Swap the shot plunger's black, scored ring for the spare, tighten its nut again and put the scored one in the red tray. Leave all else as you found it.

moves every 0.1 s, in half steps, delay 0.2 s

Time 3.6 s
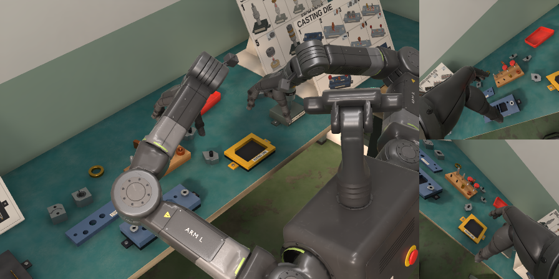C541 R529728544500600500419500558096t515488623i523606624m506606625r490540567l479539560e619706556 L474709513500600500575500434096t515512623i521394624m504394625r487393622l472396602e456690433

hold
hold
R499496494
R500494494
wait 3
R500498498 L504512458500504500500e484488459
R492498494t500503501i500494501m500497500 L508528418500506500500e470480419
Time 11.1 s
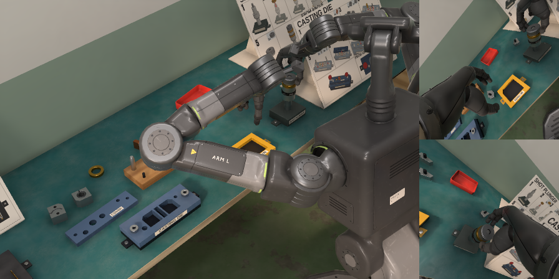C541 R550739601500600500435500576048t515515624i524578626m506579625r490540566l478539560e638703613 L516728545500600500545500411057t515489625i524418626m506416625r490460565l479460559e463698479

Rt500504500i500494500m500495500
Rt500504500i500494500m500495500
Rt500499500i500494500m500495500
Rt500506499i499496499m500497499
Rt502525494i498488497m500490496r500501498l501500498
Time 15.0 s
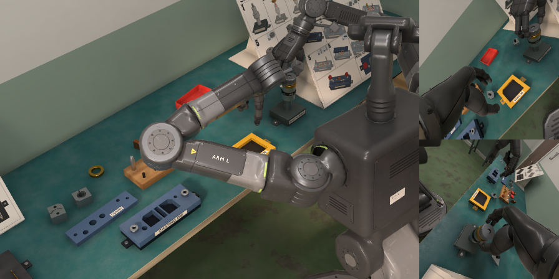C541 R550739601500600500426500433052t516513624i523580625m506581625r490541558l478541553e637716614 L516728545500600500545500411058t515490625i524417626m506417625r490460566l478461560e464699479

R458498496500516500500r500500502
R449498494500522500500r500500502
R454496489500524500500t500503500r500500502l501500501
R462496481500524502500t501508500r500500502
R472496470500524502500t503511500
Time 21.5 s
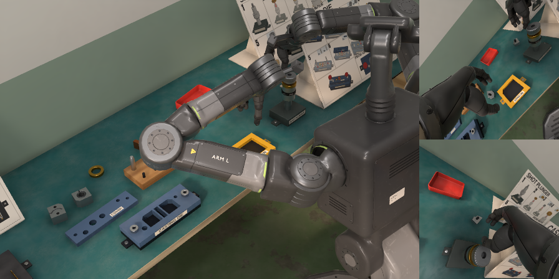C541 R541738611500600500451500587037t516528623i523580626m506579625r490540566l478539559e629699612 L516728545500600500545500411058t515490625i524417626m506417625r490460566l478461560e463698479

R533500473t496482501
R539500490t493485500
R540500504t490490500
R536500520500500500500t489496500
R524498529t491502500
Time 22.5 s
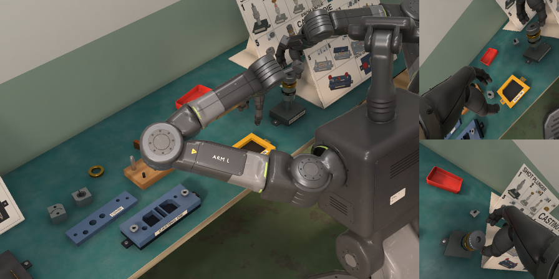C541 R550738610500600500451500587059t509505624i523580626m506579625r490540566l478539559e637700612 L516728545500600500545500411058t515490625i524417626m506417625r490460566l478461560e464699479

R461498491t510510500
R466498471t512506501
R478498460t513499501
R495500454t512493502
R510502456t508487502
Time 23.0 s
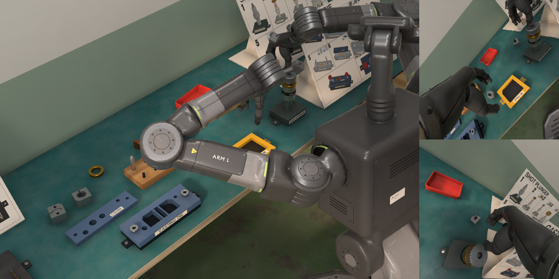C541 R542737613500600500451500587040t509524622i523580626m506579625r490540566l478539559e631699612 L516728545500600500545500411058t515490625i524417626m506417625r490460566l478461560e464699479

R527502467t502486502
R535500477t497489501
R540498480t495492500
R540498480t493496500
R525498486t494500500
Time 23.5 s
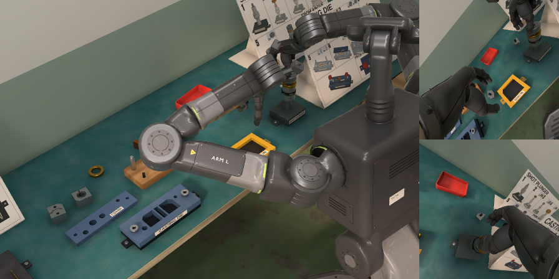C541 R544737604500600500451500587051t524513625i523580626m506579625r490540566l478539559e630698612 L516728544500600501545501411058t515490625i524417626m506417625r490460566l478461560e463699479

Rt496504500
hold
Ri500496500m500497500
Rt500505500i500495500m500495500
Ri500495500m500495500
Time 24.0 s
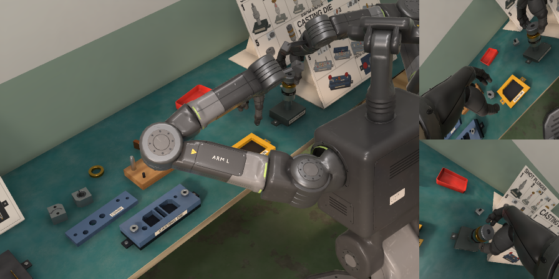C541 R550737601500600500451500587052t515513625i523580626m506579625r490540566l478539559e634698612 L516728545500600500545500411058t515490625i524417626m506417625r490460566l478461560e463699479

Rt500505500i500494500m500495500
Rt499505500i500494500m500495500
Rt499505500i500494500m500495500
Rt500505500i500498500m500498500
Rt501507499i500495499m500497499
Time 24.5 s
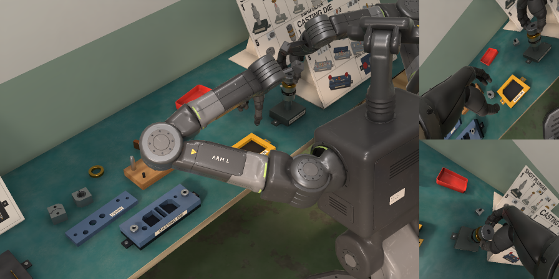C541 R550737601500600500451500587038t515519625i523572626m506572625r490540566l478539559e634698612 L516728545500600500545500411058t515490625i524417626m506417625r490460566l478461560e463699479

Rt501518495i499490497m500492497r500500497l501501498
Rt502528492i498485496m500487495
Rt502528491i498485496m500487495r500500497l501501497
Rt503529491i498484495m499485495r500500497
Rr500500497l500500498
Rr500500497l500500498
Ri498484496r500500497l500500498
hold
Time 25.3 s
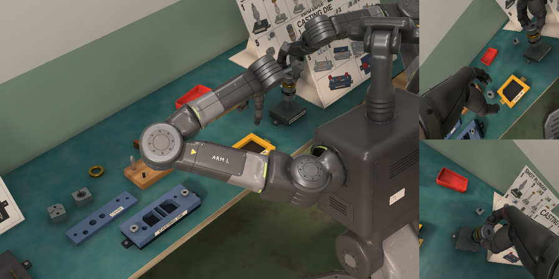C541 R550737601500600500451500587033t515521624i524569625m505570625r490540561l479540556e634698612 L516728545500600500545500411058t515490625i524417626m506417625r490460566l478461560e463699479

Rr500501497l500501498
hold
R502498500
Rr500501499l500501498
hold
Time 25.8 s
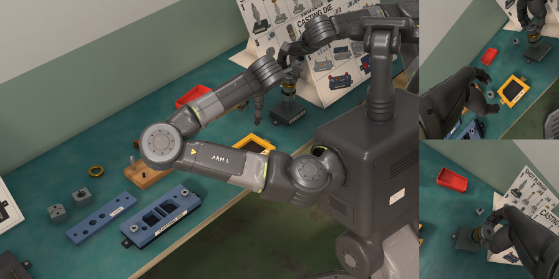C541 R550737601500600500451500587033t515521624i524569626m505570625r490541557l478541553e634698612 L516728545500600500545500411058t515490625i524417626m506417625r490460566l478461560e463699479

R502498500
Rm501486495r499502499
hold
R502498500500472500500
R502498500500428500500e560522502
R504498499500398500500
R504498499500390500500
R502500500500392502500
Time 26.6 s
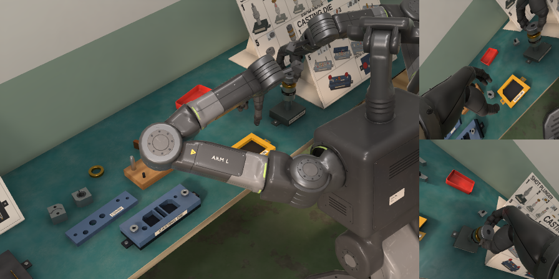C541 R549737601501600500433501574033t516521624i524569626m507570625r490543556l478542551e639700612 L516728545500600500545500411058t515490625i524417626m506417625r490460566l478461560e463699479

R502498500499394502500
R502498500498392500500
R502498500500388500500e457548511
R502496500500398500500 L507498511
R502492500498436500500 L527500543500504500500
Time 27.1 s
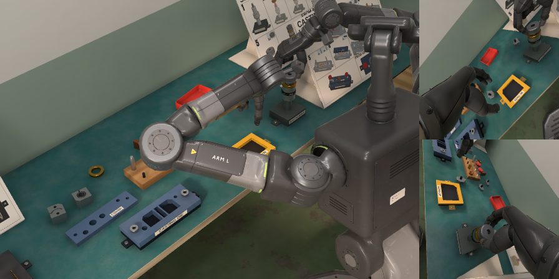C541 R550737601501600500401501489033t516522624i524569626m507570625r490543556l478542551e647711613 L516728545500600500545500411058t515490625i524417626m506417625r490460566l478461560e463699479

R502484500 L547500575500508500500
R504472501 L559502590500510500500
R506462500 L560502592500510500500
R515454501500502500500 L558502591500510500500
R529456501500506500500 L557502589502510500500
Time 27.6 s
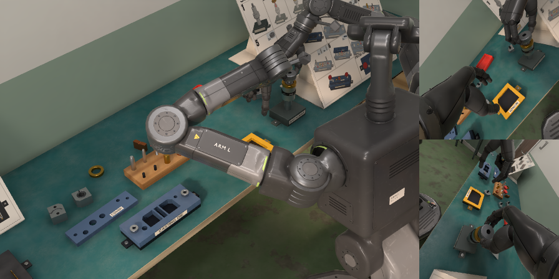C541 R550735601500600500417500444033t516522624i524570626m507571625r490543556l478542551e639715614 L524729558500600500541500409058t515490625i524417626m506417625r490460566l478461560e468697494

R558472508500514500500 L557500589502510501500
R584488516500520500500 L558500591502510501500
R597496519500524500500e604504478 L558500591502510500500
R599498519500524500500e604506472 L555504589502508500500
R597500519500522500500e599506465 L550508585502508500500e558500558
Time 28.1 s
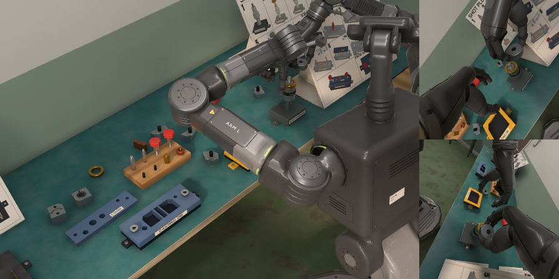C541 R560728604500600500413500452033t516522624i524570626m507570625r490543556l478542551e649713613 L538729582500600499533500405058t515490625i524417626m506417625r490460566l478461560e480695517

R595500518500522498500 L542518570502508500500
R593496516500522498500 L525538541
R580498513502520500500 L508560515502502500500
R549498508502512500500t501528492 L498562500
R519498501500504498500 L497554497
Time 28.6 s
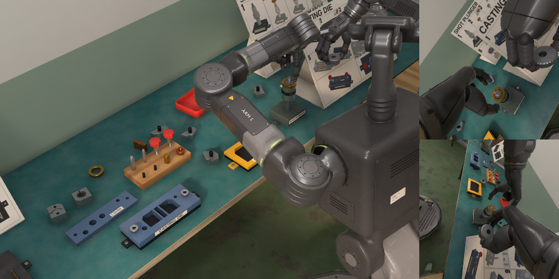C541 R586728609500600500404500471033t516522624i524570626m507570625r490543556l478542551e674715604 L550734601500600499526499404058t515490625i524417626m506417625r490460566l478461560e493697530

R502496500 L497550497
L498544499
L500526498
L501510496
hold
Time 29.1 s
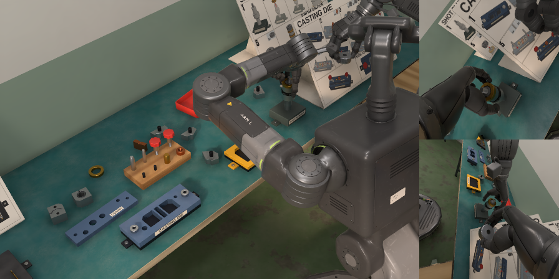C541 R592728611500600500403500476033t515521624i524569626m507570625r490543556l478542551e680715600 L550749602500600500526500403058t515490625i524417626m506417625r490460566l478461560e491705531

L500498498
hold
hold
hold
hold
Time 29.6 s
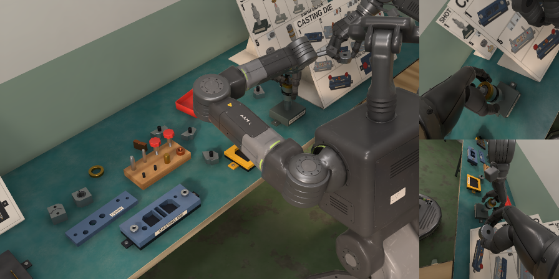C541 R592728611500600500403500476033t515521624i524569626m507570625r490543556l478542551e680715600 L550750602500600500526500403058t515490625i524417626m506417625r490460566l478461560e491705531

hold
R499496496 L499498494
R499496494
hold
Rt503529491
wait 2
L497496497t500496500i500504500m500504500
L497494497t500495500i500505500m500505500
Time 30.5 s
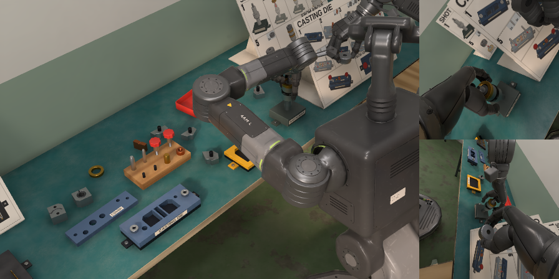C541 R592728611500600500403500476033t515521624i524569626m507570625r490543556l478542551e680715600 L550750601500600500526500403058t515490625i524417626m506417625r490460566l478461560e491705531

Lm500505500
Lt500496500i500505500m500505500
Lt500496500i500505500m500505500
Lt500496500i500505500m500505500
Lt500496500i500506500m500505500
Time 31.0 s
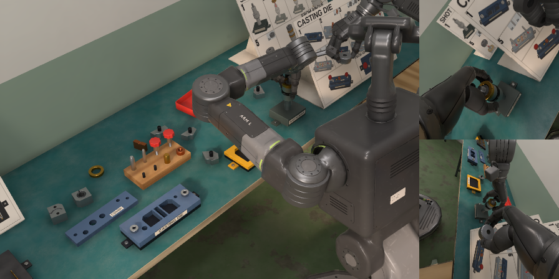C541 R592728611500600500403500476033t515521624i524569626m507570625r490543556l478542551e680715600 L550750601500600500526500403046t515484625i524423626m506424625r490460566l478461560e491705531

Lt500496500i500501500m500505500
Lt500496499i500502499m500502499r500500499l501500499
Lt500489498i499505499m500504498r500500497l501500498
Rt504529491i497484495 Lt501483496i499509498m500507497l501500497
L500496498t501483497m500508498r500500497
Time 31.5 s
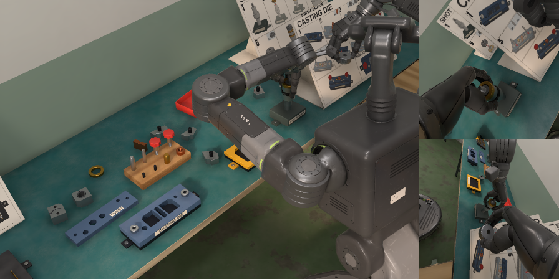C541 R592728611500600500403500476033t515521624i524569626m507570625r490543556l478542551e680715600 L549750601500600500526500403040t515482625i524426625m506427626r490460566l479461560e491705531

L500488498t501483496i499510498m500509497r500500497l501500497
L500476498m500509498r500500497
L500454498r500500497l500500498
L499438496r500500497l500500498
R499496496 L499428496
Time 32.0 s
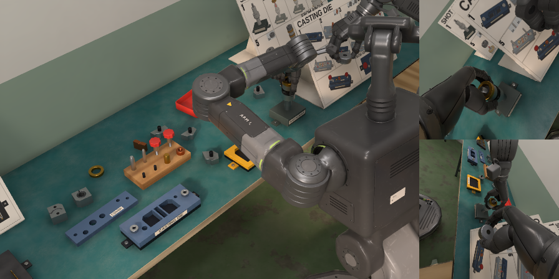C541 R592728611500600500403500476033t517521624i523569626m507570625r490543556l478542551e680715600 L549747601500600500526500403038t515480624i524427625m506428625r490460561l479460555e491704531

L499430496r500499497l500499498
L494436500
L482450502
L451482512t502483497r500499499l500499498
L418514520
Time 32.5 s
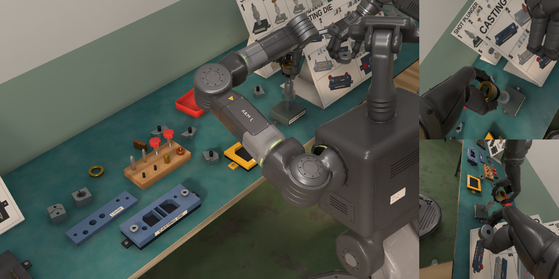C541 R592728611500600500403500476033t517521624i523569626m507570625r490543556l478542551e680715600 L549732602500600500526500403038t515480624i524427625m506428625r490460557l479460553e492696530

L399536525
Rt501529491 L395540526r499499499
L399540525
L399538525
L399538525
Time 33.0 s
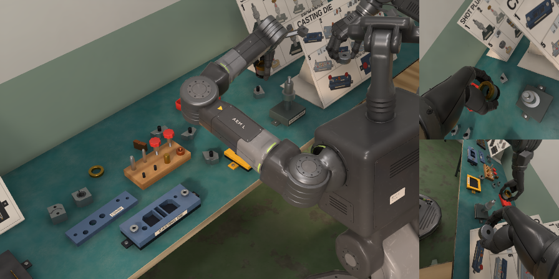C541 R592728611500600500403500476033t517521624i523569626m507570625r490543556l478542551e680715600 L527738608500600500526500403038t516481624i524427625m506428625r490458556l478459551e484701524

L397538525
L397540525
L398540527
L398540527
L401538525
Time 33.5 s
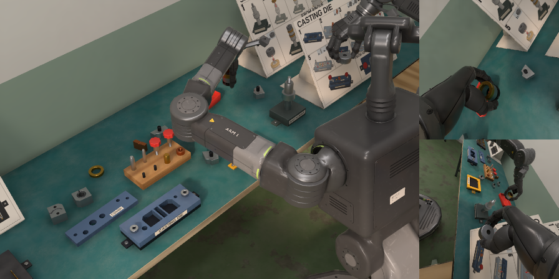C541 R592728611500600500403500476033t516521624i523569626m507570625r490543556l478542551e680715600 L501749615500600499526499403038t516481624i524427625m506428625r490458556l478459551e478710518

L411542522
L424544519
L455528511
L482508502
hold
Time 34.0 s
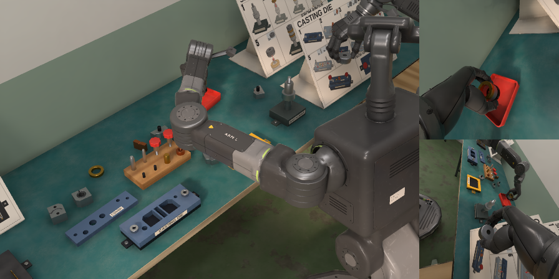C541 R592728611500600500403500476033t516521624i523569626m507570625r490543556l478542551e680715600 L478761621500600499526499403038t516481624i524427625m506428625r490458556l478459551e477717519

hold
hold
hold
L501528496t500484497i499509499r500499500
L501558496t500486498i499507499m500507498
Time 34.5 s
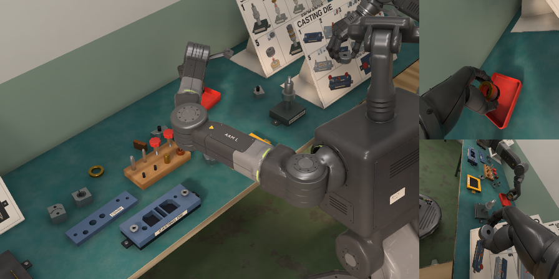C541 R592728611500600500403500476033t516521624i523569626m507570625r490543556l478542551e680715600 L477761621500600500526500403038t516481624i524427625m506428625r490458556l478459551e477718519

L501560496t500488498m500506498
L499536496t500491499i499505499m500504499
L501514496t500497500i500502500m500501500
L501504496t500500499i500499500m500499500
Rt500529491i499484495 Lt500501500i500498500m500499500
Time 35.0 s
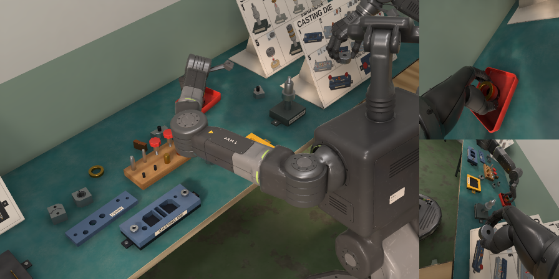C541 R592728611500600500403500476033t516521624i523569626m507570625r490543556l478542551e680715600 L477772621500600500526500403039t516482625i524428626m506428625r490457556l478459551e477723519

Lt500501500i500498500m500498500
Lt500502500i500497500m500497500
Lt500504500i500494500m500493500r500501501l500501501
Rt504529492i497486496m499486495 Li500493500m500493500r500500503l501503503
L500500498m500493500r500501504l500501504
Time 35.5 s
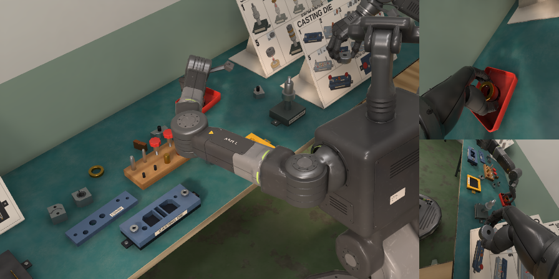C541 R592728611500600500403500476033t513521624i525568625m507570625r490543556l478542551e680715600 L477772621500600500526500403043t515484624i524425626m506426625r490457556l478459551e477724518

Lt500501500i500496500m500495500r500502507l500501503
Ll500499504
Lt500499500r500501505
Li499500500m500499500l501500504
Rt505530491i498485496 Lt500495500i500502500m500501500
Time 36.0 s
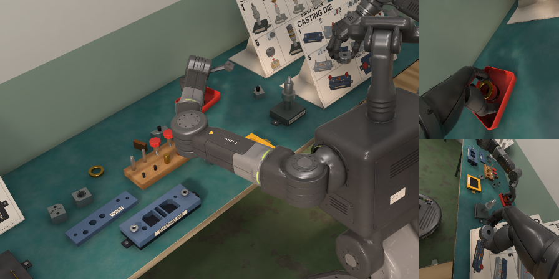C541 R592728611500600500403500476033t514521624i524568625m506570625r490543556l478542551e680715600 L477772621500600500526500403052t515487624i524419625m507420625r490460564l478460556e477724519

Lt500490499i500505499m500504499r500499498l501500499
Li500505500r500500497
L500494498i500504500m500504500
L499482502t500506501i500498501m500498501r500500502l500500502
L499462502t500509501i500496500m500496501r500500502l500501503
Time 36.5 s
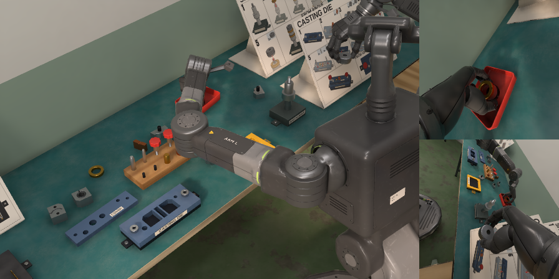C541 R592728611500600500403500476033t516521624i524569626m506570625r490543556l478542551e680715600 L477772621500600500526500403041t515479624i524423625m507423624r490460563l479460557e477724519

L498438500t500510500r500500502
L497426495t500505500i500496500m500496500r500500501
L493420489
L474434469500494500500
L449464443500486500500
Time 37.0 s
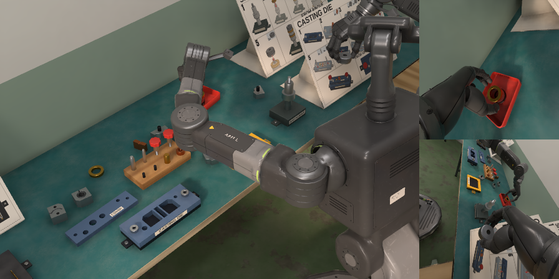C541 R592728611500600500403500476033t516521624i524569626m506570625r490543556l478542551e680715600 L477760622500600500526500403055t515489624i524419625m507418625r490460566l479461560e478719519

L429490421500480500500
L420498411500478498500
L418500411500478498500
L420500411500478500500
L423502412500478500500
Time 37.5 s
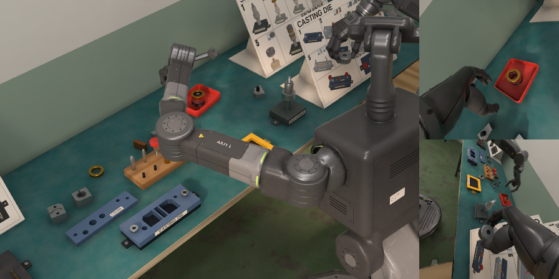C541 R592728611500600500403500476033t516521624i524569626m506570625r490543556l478542551e680715600 L462754605500600500540500408056t515489625i524418626m507418625r490460566l479461560e469715506

L420500411500478500500
L420502411500478500500
L420500411500478500500
L420500411500478500500
L419500413500478500500
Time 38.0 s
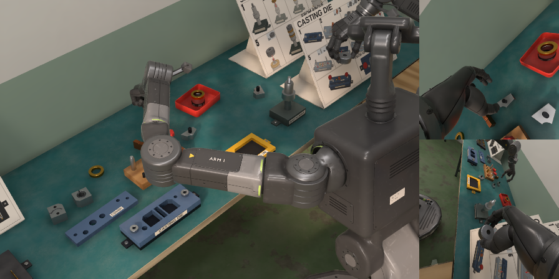C541 R592728611500600500403500476033t516521624i524569626m506570625r490543556l478542551e680715600 L441754583500600501557501418056t515489625i524418626m507418625r490460566l479461560e462716486

L421502413498480500500
L421500413498480500500
L421500413500478500500
L421500413500478500500
L425504415500478500500
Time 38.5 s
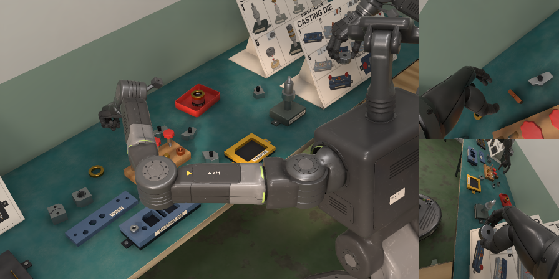C541 R592728611500600500403500476033t516521624i524569626m506570625r490543556l478542551e680715600 L421755561500600500571500430056t515489625i524418626m507418625r490460566l479461560e460717469

L428510419500478500500
L446528439500484500500
L469554466
L491558488
L499534496
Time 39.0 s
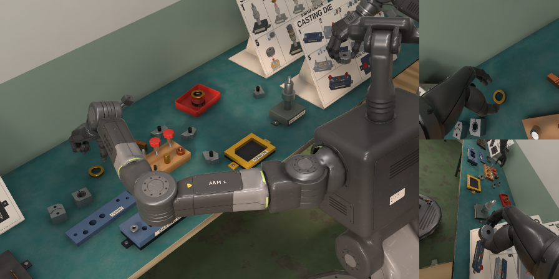C541 R592728610500600500403500476033t516521624i524569626m506570625r490543556l478542551e680715600 L404759542500600500582500443056t515489625i524418626m507418625r490460566l479461560e461719459

hold
hold
hold
hold
hold
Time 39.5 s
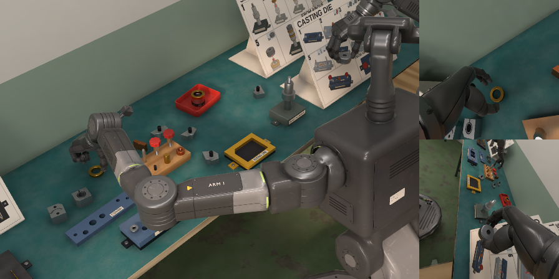C541 R592728611500600500403500476033t516521624i524569626m506570625r490543556l478542551e680715600 L403766541500600500582500443056t515489625i524418626m507418625r490460566l479461560e461721458

hold
L502498500
L502498501
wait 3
Rt502529491i497484495 L502516500
L500534502
L500538502
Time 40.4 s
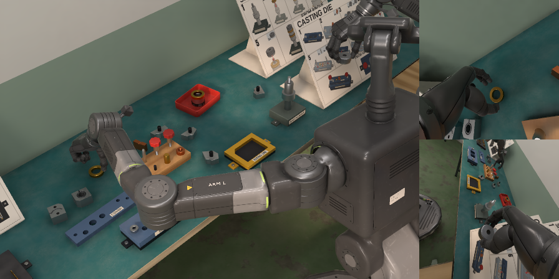C541 R592728611500600500403500476033t516521624i524569626m506570625r490543556l478542551e680715600 L403766542500600500582500443056t515489625i524418626m507418625r490460566l479461560e461721458

L500524500
L501510498
hold
L501500498
Lt500496500i500502500m500503500
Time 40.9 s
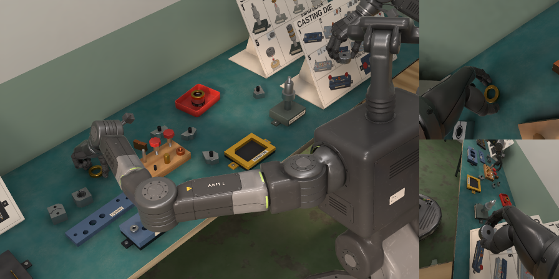C541 R592728611500600500403500476033t516521624i523569626m506570625r490543556l478542551e680715600 L403773542500600500582500443056t515489625i524418626m507418625r490460566l479461560e461723458

Lt500494500i500505500m500505500
hold
Li500505500m500505500
Lt500495500i500505500m500505500
Li500506500m500505500
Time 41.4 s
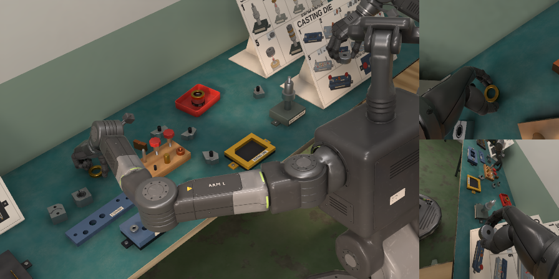C541 R592728611500600500403500476033t516521624i523569626m506570625r490543556l478542551e680715600 L403773542500600500582500443049t515486625i524422626m507422625r490460566l479461560e461723458

Lt500496500i500506500m500505500
Lt500495500i500506500m500505500
Li500506500m499500500
Lt500499500i500507500m500499500
Lt500492499i499504499m500503499l500500499
Lt501485497i499506498m500507498r500500497l500500498
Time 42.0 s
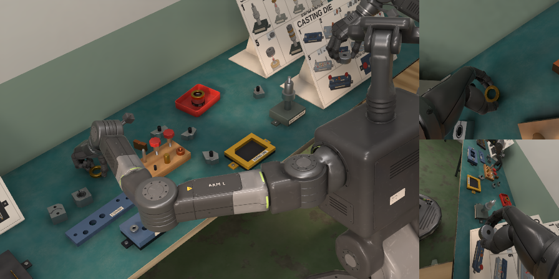C541 R592728611500600500403500476033t516521624i523569626m506570625r490543556l478542551e680715600 L403773542500600500582500443040t515484625i524429626m506428626r490460566l479461560e461723458

Lt502479495i499509497m500509497l501500497
Lt502480496r500500497
Li499510498m500509498r500500497l501499497
Lr500500497
Li498510498r500500497l500500498
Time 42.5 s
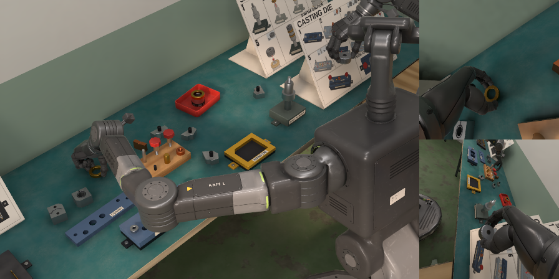C541 R592728611500600500403500476033t516521624i523569626m506570625r490543556l478542551e680715600 L403773542500600500582500443038t515482624i524430625m506428625r490460563l479461557e461723458

Lr500500497l500500498
L502482500
L502446500r500499497l500499498e499478502
L502414501
L509404502
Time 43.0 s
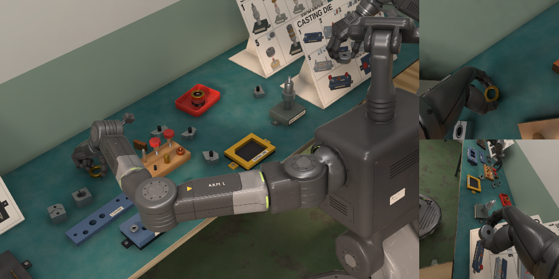C541 R592728611500600500403500476033t516521624i523569626m506570625r490543556l478542551e680715600 L403773542500600500582500443038t515482624i524430626m506428625r490460559l479460553e461723458

L524416506500502500500r499499499l500499499
L543430514500506500500
L566448525500510500500
L587462534500512500500r500498499l500499499
L600472539500514500500
